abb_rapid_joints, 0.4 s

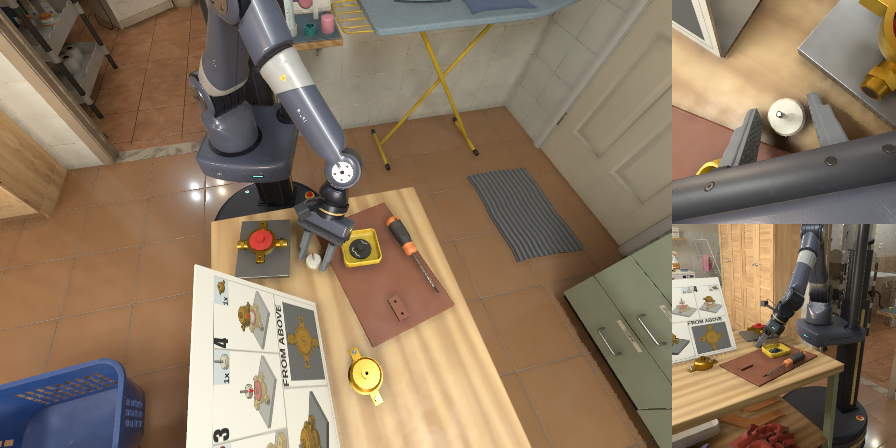R joints -50 43 88 -48 50 -72, 473 292 877, 52 -26 -81, -45 -89 0, 47. Torso joints 462. Base. Camera 774 362 1507, -53 -3 -84, -7 100 0
MoveAbsJ [-49.6,42.9,88.5,-47.6,50.2,-71.7], vmax, fine, tool0;
g_MoveTo 47.5;
Set_torso [461.8];
Set_base [0.0,0.0,0.0];

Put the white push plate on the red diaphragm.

MoveAbsJ [-49.6,42.9,88.4,-47.5,50.3,-71.8], vmax, fine, tool0;
g_MoveTo 44.5;
